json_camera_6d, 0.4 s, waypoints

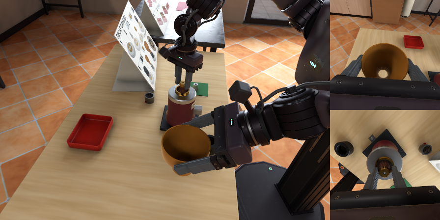R 62 -94 803, -1 75 66, -72 -47 51, 31. L 38 72 458, -83 32 45, 15 -66 74, 94. Base. Camera 641, 2 -75 -67
{"right": {"position": [0.062, -0.094, 0.803], "rotation": [-0.698, 0.468, -0.541, -0.716, -0.472, 0.515], "gripper": 0.031}, "left": {"position": [0.038, 0.072, 0.458], "rotation": [-0.532, -0.683, -0.500, 0.150, -0.657, 0.739], "gripper": 0.094}, "base": [0.000, 0.000, 0.000]}

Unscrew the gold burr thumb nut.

{"right": {"position": [0.063, -0.093, 0.803], "rotation": [-0.990, -0.107, 0.096, 0.143, -0.659, 0.738], "gripper": 0.031}, "left": {"position": [0.039, 0.072, 0.458], "rotation": [-0.532, -0.683, -0.500, 0.150, -0.657, 0.739], "gripper": 0.088}, "base": [0.000, 0.000, 0.000]}
